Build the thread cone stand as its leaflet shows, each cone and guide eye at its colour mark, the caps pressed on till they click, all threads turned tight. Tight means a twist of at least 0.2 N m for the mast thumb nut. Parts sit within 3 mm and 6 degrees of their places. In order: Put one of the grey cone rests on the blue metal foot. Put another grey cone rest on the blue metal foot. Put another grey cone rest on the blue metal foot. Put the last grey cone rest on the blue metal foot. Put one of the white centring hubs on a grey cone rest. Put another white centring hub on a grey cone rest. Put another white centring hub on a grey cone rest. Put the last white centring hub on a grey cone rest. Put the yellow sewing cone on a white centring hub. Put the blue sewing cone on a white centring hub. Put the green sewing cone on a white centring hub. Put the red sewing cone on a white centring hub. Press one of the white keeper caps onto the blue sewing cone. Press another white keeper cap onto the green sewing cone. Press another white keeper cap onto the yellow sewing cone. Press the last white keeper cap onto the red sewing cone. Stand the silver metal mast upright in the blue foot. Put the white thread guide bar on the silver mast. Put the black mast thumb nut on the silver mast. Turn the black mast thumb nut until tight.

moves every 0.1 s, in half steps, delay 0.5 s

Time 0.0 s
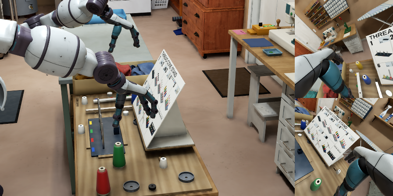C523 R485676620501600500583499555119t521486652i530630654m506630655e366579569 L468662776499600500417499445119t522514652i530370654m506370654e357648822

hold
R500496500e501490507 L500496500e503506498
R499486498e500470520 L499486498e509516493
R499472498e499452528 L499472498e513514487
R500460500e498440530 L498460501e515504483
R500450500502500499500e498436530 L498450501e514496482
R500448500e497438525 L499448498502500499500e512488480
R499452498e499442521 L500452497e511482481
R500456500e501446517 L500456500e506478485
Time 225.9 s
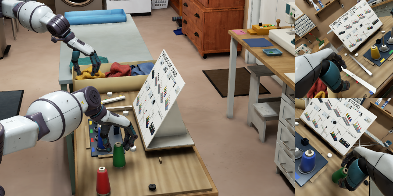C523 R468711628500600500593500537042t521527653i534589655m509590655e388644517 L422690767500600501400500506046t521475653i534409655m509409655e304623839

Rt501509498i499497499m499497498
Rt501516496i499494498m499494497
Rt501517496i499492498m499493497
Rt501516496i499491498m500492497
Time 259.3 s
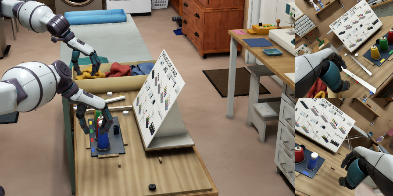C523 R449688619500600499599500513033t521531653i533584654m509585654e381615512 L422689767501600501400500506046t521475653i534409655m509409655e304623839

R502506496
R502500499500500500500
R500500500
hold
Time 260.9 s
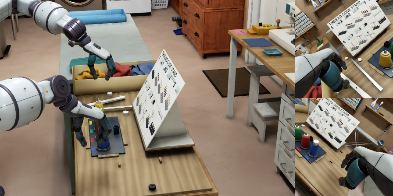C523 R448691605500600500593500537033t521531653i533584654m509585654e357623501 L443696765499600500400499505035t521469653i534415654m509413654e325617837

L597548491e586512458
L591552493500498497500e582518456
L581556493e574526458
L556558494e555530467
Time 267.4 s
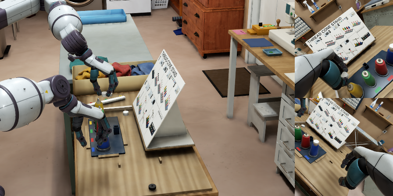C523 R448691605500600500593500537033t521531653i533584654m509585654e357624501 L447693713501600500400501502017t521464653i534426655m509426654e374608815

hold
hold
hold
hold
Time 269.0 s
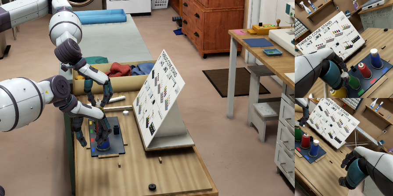C523 R448691605500600500593500537033t521531653i533584654m509585654e357624501 L444698698500600500400500502017t521464653i534426655m509426654e386610805

hold
L500510500
L499510498
L499510498
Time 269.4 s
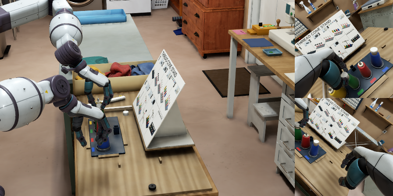C523 R448691605500600500593500537033t521531653i533584654m509585654e357624501 L444700698501600500400501502017t521464653i534426655m509426654e386612805

L499510498
hold
L497508500
hold
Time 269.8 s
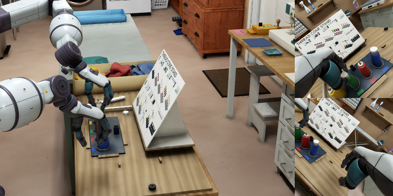C523 R448691605500600500593500537033t521531653i533584654m509585654e357624501 L444701698501600500400501502017t520464653i534427654m508426654e386613805

hold
L500500500500500500500t501493499i499504499m500503499
Lt500501500i500501500m500501500
Li500499500m500499500
hold
Lt500500499i500499500m500499500
Lt500501500i500499500m500499500
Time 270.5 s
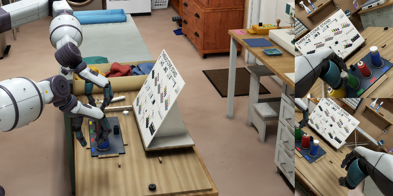C523 R448691605500600500593500537033t521531653i533584654m509585654e357624501 L444701698501600500400501502016t520463653i534427654m508426653e387613805

Lt500505500i500495500m500494500
Lt501506500i500490499m500491500
Lt501504500m501490500
Lt501500500i500495500m501496501
Lt501498500
hold
L500492500t500503500i499497500m500497500
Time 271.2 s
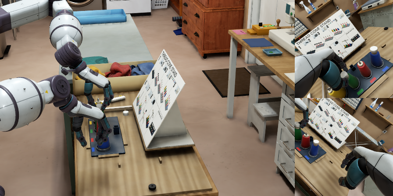C523 R448691605500600500593500537033t521531653i533584654m509585654e357624501 L444701698501600500400501502022t520466653i534424655m508423654e387613805

L500476500
L500466513i500497500
L499466534500498503500
L500476558e448484543
L502488584500498500500e431492554
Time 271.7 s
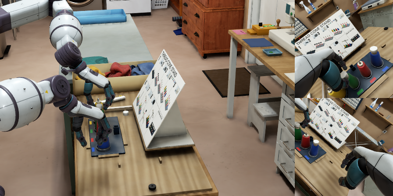C523 R448691605500600500593500537033t521531653i533584654m509585654e357624501 L444701698501600500400501502032t521468653i534416654m509416655e387613805

L503502602500496500500e418504561
L501516606e414516562
L504514603500496500500e417516552
L500522601500496500500e417520550
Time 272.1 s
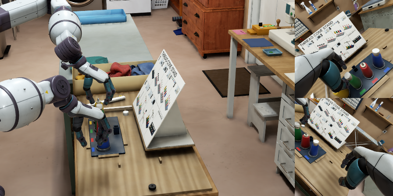C523 R448691604500600500593500537033t521531653i533584654m509585654e357624501 L444695701500600500400500501039t521472653i534413654m509412655e383610808

L502524600500496500500e419520543
L500528601500496500500e421522539
L503526602500496500500e425518533
Re501498502 L500532601500496500500e430524527
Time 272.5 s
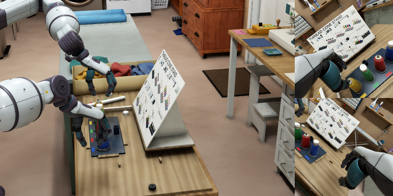C523 R448691605500600500593500537033t521531653i533584654m509585654e357624501 L444695720500600500400500500039t521472653i534413654m509412655e367611820

L504530599500496500500e436518522
L501532598500496500500
L501538598500496500500
L502534597502496499500
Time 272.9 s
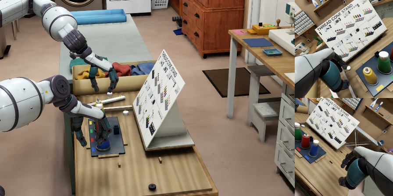C523 R448691605500600500593500537033t521531653i533584654m509585654e357624501 L445700742500600500400500497039t521472653i534413654m509412655e350615830

L502538597502496499500e453516511
L501540596500496500500e461512508
L500540591500496500500e467512506
L501540583500496500500e474508505
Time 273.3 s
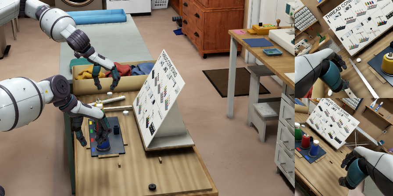C523 R448691605500600500593500537033t521531653i533584654m509585654e357624501 L445707763499600499400499494039t521472653i534413654m509412655e335619835

L500536561502496499500
L502528532
L500516510
hold
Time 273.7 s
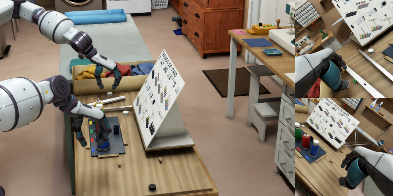C523 R448691605500600500593500537033t521531653i533584654m509585654e357624501 L445715783499600499400499491039t521472653i534413654m509412655e325623837

hold
hold
hold
L499506498
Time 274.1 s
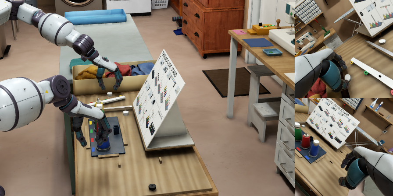C523 R448691605500600500593500537033t521531653i533584654m509585654e357624501 L446722796500600500401500489039t521472653i534413654m509412655e322625838

L498514497
L498522497
L499526498
L499526498
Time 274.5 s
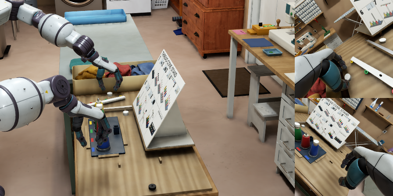C523 R448691605500600500593500537033t521531653i533584654m509585654e357624501 L446723796500600500401500489039t521472653i534413654m509412655e322625838

L500518500
L500512500
hold
Lt501500500
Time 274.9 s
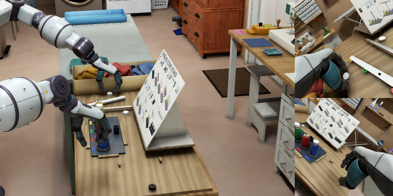C523 R448691605500600500593500537033t521531653i533584654m509585654e357624501 L445726796500600500401500489039t521472653i534413654m509412655e323626838

hold
Lt501496500i500503500m500504500
Li500504500m500505500
Li500504500m500505500
